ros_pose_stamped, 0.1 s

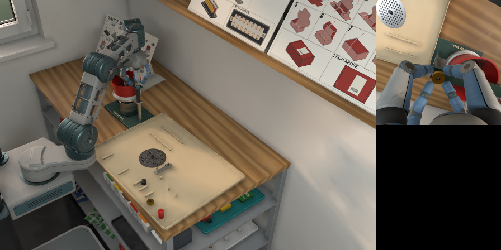R 583 120 234, 1 0 -100, 40 92 0, 34, tips 0 -27 157, 26 0 157, 0 26 157, -26 0 157. Base. Camera -183 -1283 1263, 47 62 -63, 80 -60 1
pose: {position: {x: 0.5826, y: 0.1202, z: 0.2339}, orientation: {x: 0.202, y: 0.979, z: 0.001, w: 0.003}}
gripper: {position: 0.0338}
thumb: {thumb_x: 0.0000, thumb_y: -0.0266, thumb_z: 0.1573}
index: {index_x: 0.0261, index_y: 0.0000, index_z: 0.1572}
middle: {middle_x: 0.0000, middle_y: 0.0262, middle_z: 0.1573}
ring: {ring_x: -0.0263, ring_y: 0.0000, ring_z: 0.1572}
base: {forward: 0.0000, left: 0.0000, turn_left: 0.000}

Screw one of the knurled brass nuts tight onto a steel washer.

pose: {position: {x: 0.5831, y: 0.1210, z: 0.2328}, orientation: {x: -0.037, y: 0.999, z: -0.002, w: 0.000}}
gripper: {position: 0.0336}
thumb: {thumb_x: 0.0000, thumb_y: -0.0258, thumb_z: 0.1576}
index: {index_x: 0.0257, index_y: 0.0000, index_z: 0.1571}
middle: {middle_x: 0.0000, middle_y: 0.0256, middle_z: 0.1572}
ring: {ring_x: -0.0258, ring_y: 0.0000, ring_z: 0.1571}
